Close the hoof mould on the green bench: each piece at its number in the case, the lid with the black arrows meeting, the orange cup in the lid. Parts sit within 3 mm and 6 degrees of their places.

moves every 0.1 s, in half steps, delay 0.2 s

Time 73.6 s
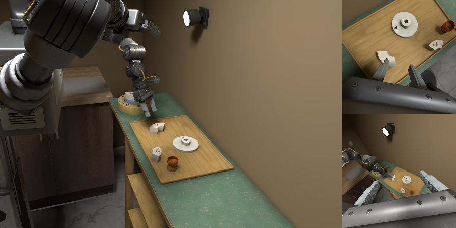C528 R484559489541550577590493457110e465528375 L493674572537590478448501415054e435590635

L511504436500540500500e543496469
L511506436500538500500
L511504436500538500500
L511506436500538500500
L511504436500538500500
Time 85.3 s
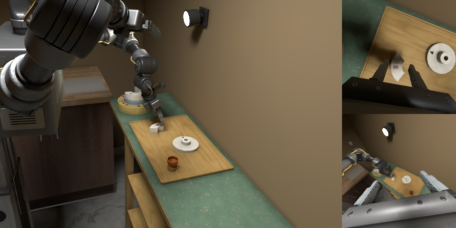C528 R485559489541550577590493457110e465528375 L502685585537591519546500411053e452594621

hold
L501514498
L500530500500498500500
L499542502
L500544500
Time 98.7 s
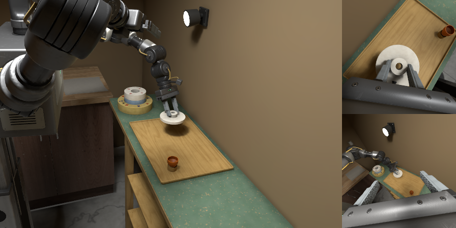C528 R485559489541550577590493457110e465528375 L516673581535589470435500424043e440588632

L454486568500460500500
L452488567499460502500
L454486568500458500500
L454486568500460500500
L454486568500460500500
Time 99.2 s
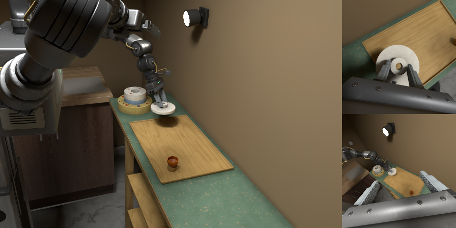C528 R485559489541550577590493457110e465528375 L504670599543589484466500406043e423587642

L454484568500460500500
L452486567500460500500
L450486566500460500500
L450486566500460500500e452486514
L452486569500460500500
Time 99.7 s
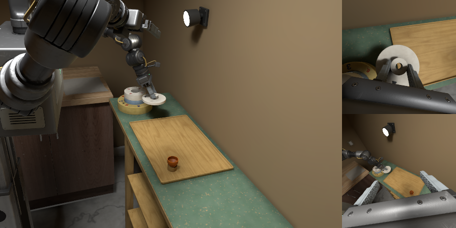C528 R485559489541550577590493457110e465528375 L492667617546589501503500400043e408586647

L452486569500460500500
L450486568501458502500
L450486566502458501500
L451486564500460500500
L450488566500460500500
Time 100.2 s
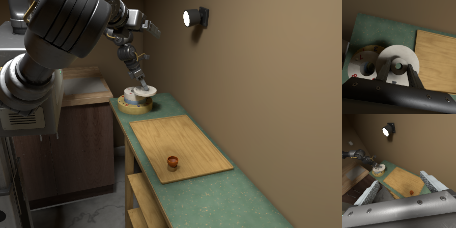C528 R484559489541550577590493457110e465528375 L479663635542589518539500408043e396584650

L452492563500462500500
L459504552500468500500
L471516539502476501500
L485524521
L494524506500496500500
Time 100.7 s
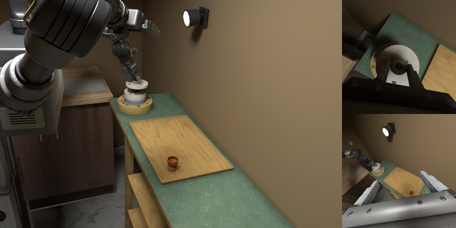C528 R484559489541550577590493457110e465528375 L467662650535589530566499425043e388585651

L498514499
hold
hold
hold
hold
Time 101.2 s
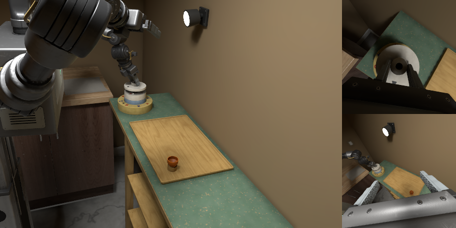C528 R485559489541550577590493457110e465528375 L466667652533589531569500428043e388586651

hold
L502496499
hold
hold
hold
L500514500
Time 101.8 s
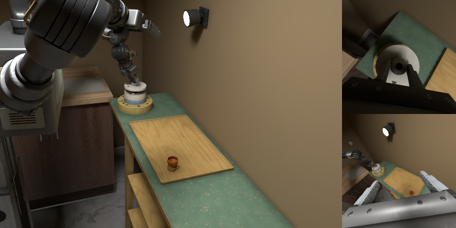C528 R485559489541550577590493457110e465528375 L466666652533589531569500427043e388586651

L500528500502500501500
L500528500
L500520500
hold
hold
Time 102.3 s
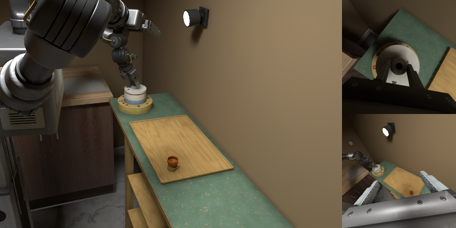C528 R485559489541550577590493457110e465528375 L466672652533589532569501427043e390587650

L500500500
hold
L500500500500500500515
hold
hold
hold
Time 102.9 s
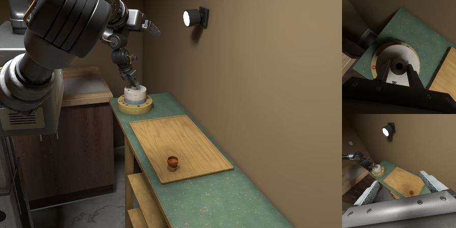C528 R484559489541550577590493457110e465528375 L466672652534589532569500427054e389588650

L500496500
L500476500
L502454494500500500504
L509440469500504500500
L520442441500506500500e537474497
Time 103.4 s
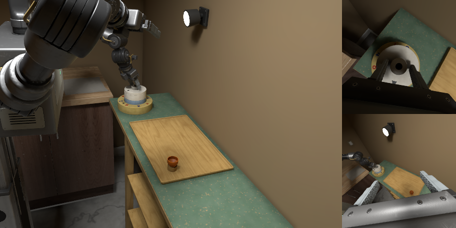C528 R485559489541550577590493457110e465528375 L466669652534589532569500427058e389586650

L532464416499510502500e563472492
L539488401499512502500
L539504395499512502500
L539510395500512500500e607478472
L539512393500512500500e612470463
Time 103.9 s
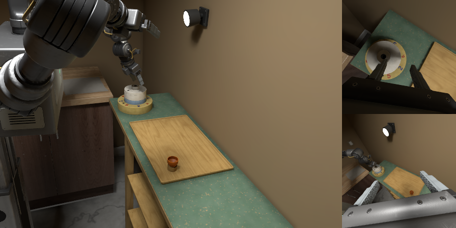C528 R484559489541550577590493457110e465528375 L473660633536589529563500422062e405581648

L539510395500512500500e615464452
L537512394499512502500e611474446
L539512393499512502500e609486439
L539512393498512499500e606482428
L538512397498512499500e600476418
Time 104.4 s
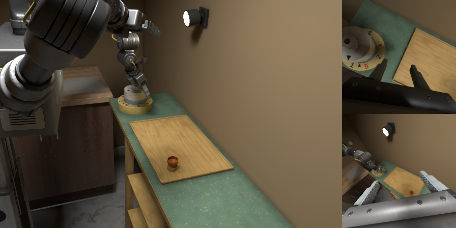C528 R484559489541550577590493457110e465528375 L483663606538589525554501416062e435575635

L538508397500512500500e593482415
L537510394500512500500e585498413
L537512394500512500500e578506411
L539512395500512500500e569508410
L539510395499512502500e560494407
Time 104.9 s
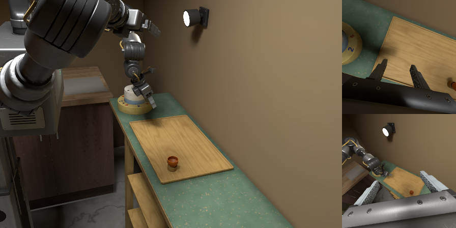C528 R484559489541550577590493457110e465528375 L493666578541589521545500411062e459572612

L537512394498512501500e554488399
L536510396498514499500e544492403
L537510394500514500500e539506407
L536512396500512500500
L539510395500512500500
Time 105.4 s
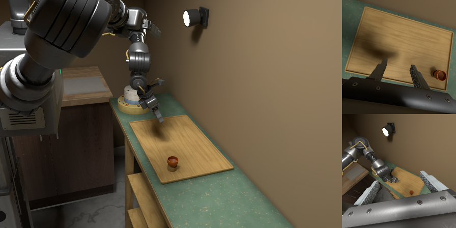C528 R485559489541550577590493457110e465528375 L503669551542589516535500406062e472572587

L538510397498512499500
L535512398498512499500
L536516396500512500500
L535520400500512500500
L529528419499510498500
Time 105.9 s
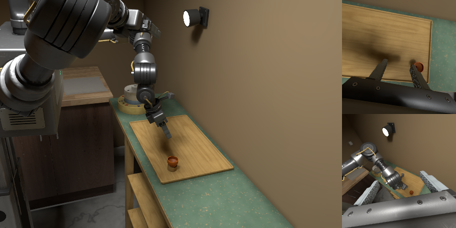C528 R485559489541550577590493457110e465528375 L513672524543590511525500403062e478578564

L521534446499506498500
L510532474
L502526492500502500500
L499516502
hold
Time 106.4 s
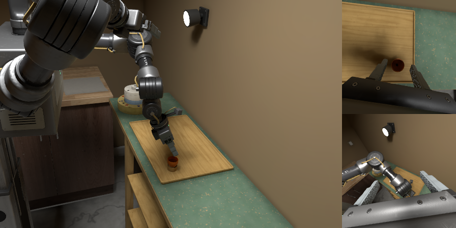C528 R485559489541550577590493457110e465528375 L518680508544589509519500402062e479585553

hold
hold
hold
hold
L499500502
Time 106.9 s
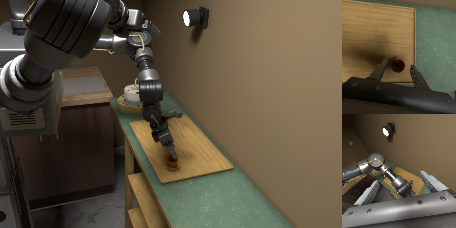C528 R485559489541550577590493457110e465528375 L518681508544589508518500402062e479586553

hold
L499500502
hold
hold
L500514500
L500530500
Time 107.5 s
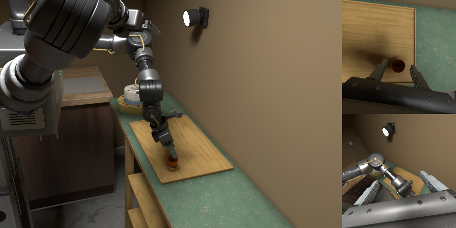C528 R485559489541550577590493457110e465528375 L518681509544589508518500402062e479586553

L498540499
L500542500
L500538500
L500530500
L498516499
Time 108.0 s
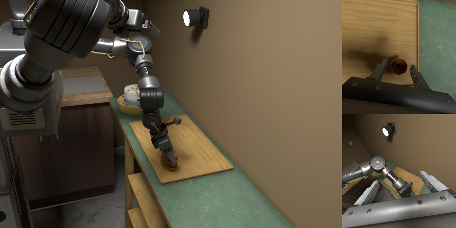C528 R485559489541550577590493457110e465528375 L518690508544589508518500402062e478593552

hold
hold
L500500500498500499479
hold
L500500500500500500500
hold
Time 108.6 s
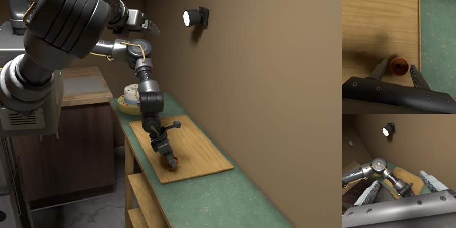C528 R484559489541550577590493457110e465528375 L518693508544589508518499402062e478595552

hold
hold
L499500502500500500495
hold
hold
hold
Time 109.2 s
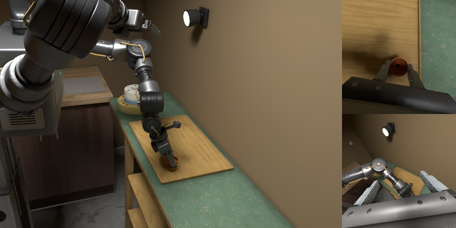C528 R485559489541550577590493457110e465528375 L518693508544589508518500402045e478595552

L500474500
L499448504
L494426521
L483420543
L474428571
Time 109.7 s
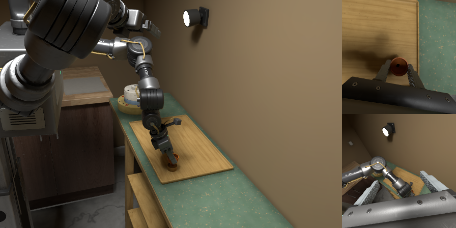C528 R485559489541550577590493457110e465528375 L518686509544589508518500402045e479588555

L467448593
L464468604e485464598
L463478608e478468598
L461482607500498500500
L460484605
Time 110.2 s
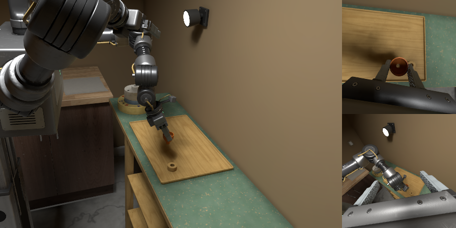C528 R485559489541550577590493457110e465528375 L511671530545589508518500402045e476576578

L461482607
L461484607
L461484607e439482603
L463482606502498501500
L462482603
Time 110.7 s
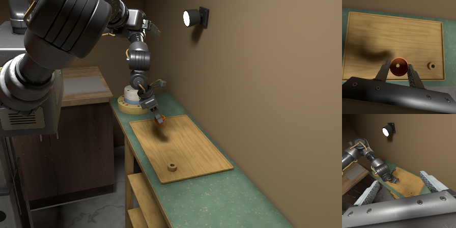C528 R485559489541550577590493457110e465528375 L501667557545589508519499402045e463572606

L461482605
L461484607
L461484605
L461484605500498500500e383500581
L462482603
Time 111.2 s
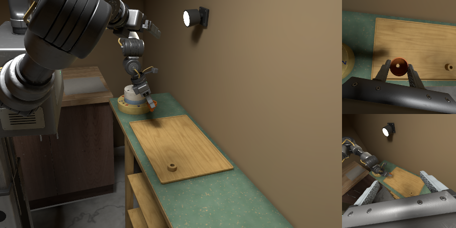C528 R485559489541549577590493457110e465528375 L491663585544589509520500402045e438571632

L462482603
L461482605
L461482605
L463482608500498500500
L463484606e396516518
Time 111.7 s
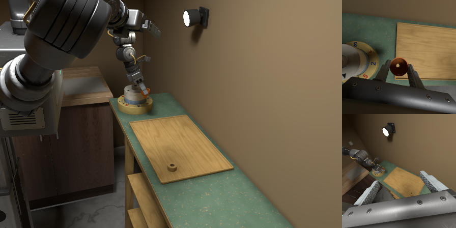C528 R485559489541549577590493457110e465528375 L481658612544589509520500402045e406575647

L461484605
L462484603
L463488600
L469502587502498501500
L477514568
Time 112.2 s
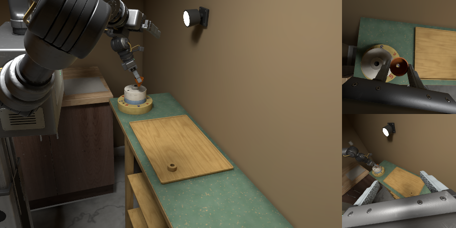C528 R484559489541550577590493457110e465528375 L471654640544589509521499402045e381581650

L488522540
L496522513
L500514500
hold
hold
